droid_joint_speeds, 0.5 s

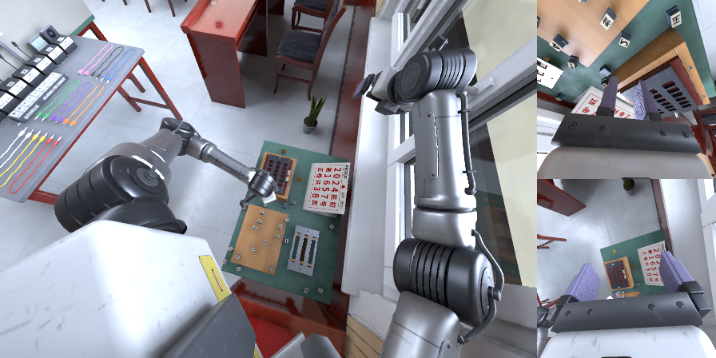R joints 79 -12 -59 57 56 -77 28, 632 206 517, 35 45 -82, 57 -80 -19, 94. L joints 16 52 -62 121 29 -74 52, 315 238 121, 17 -4 -99, 21 98 0, 28. Torso joints 511. Base. Head 57 68. Camera 191 48 875, 20 31 -93, 84 -54 0

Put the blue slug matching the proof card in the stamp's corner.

[0.00, 0.00, 0.00, 0.00, 0.00, 0.00, 0.00, 0.00, -0.08, -0.07, -0.14, -0.26, -0.16, 0.34, -0.33, 0.71, 0.000, 0.000, 0.000, 0.000, 0.00, 0.00]
